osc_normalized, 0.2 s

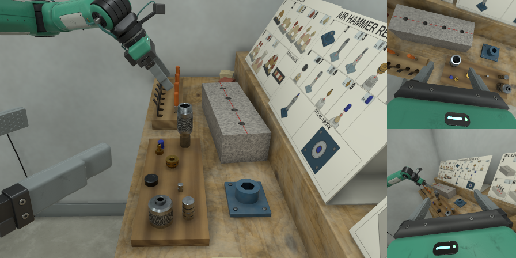R 469 -141 352, 58 81 -7, 81 -59 0, 110. L 547 394 216, 58 6 -81, 11 -99 0, 87. Base. Camera 587 -391 498, 4 88 -48, 100 -3 1

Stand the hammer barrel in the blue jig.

[0.000, 0.000, 0.000, 0.000, 0.000, 0.000, -1.00, 0.079, -0.036, -0.142, -0.002, -0.003, -0.023, -0.34, 0.000, 0.000, 0.000]
